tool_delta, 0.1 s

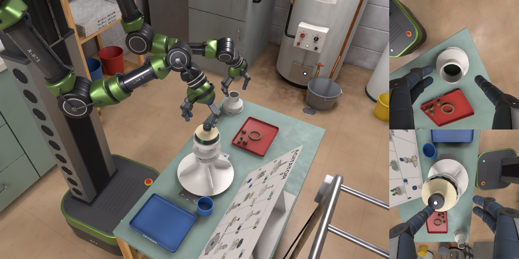R 19 706 742, 0 100 0, -90 0 43, 71, tips 0 -46 145, 12 43 146, -12 43 146. L 186 871 1115, 0 100 0, 91 0 41, 78, tips 0 48 145, 12 -47 146, -12 -47 147. Base. Camera 1722, 0 71 70, 100 0 0

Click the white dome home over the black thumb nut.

R513484501500500497501t500500500i500500500m500500500 L500499500500500500499t500500500i500500500m500500500
